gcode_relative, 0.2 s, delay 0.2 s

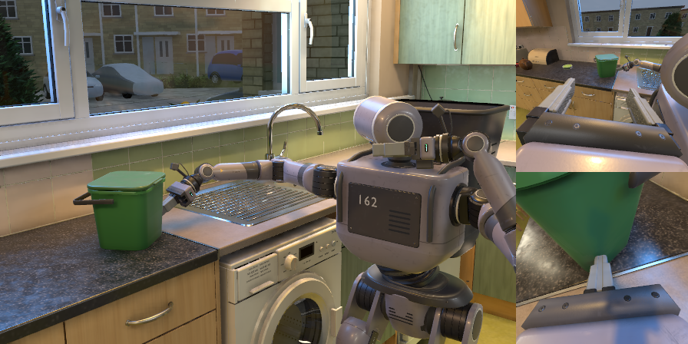R 373 -692 65, 86 -14 -50, -16 -99 1, 0. L 303 83 344, 30 -95 -10, -94 -27 -20, 94. Camera 1486 739 586, -73 -65 -21, -66 75 -1

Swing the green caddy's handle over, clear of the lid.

T1 G91 G1 X20.3 Y27.5 Z-0.3 A0.9 B0.3 C1.7 S0.0
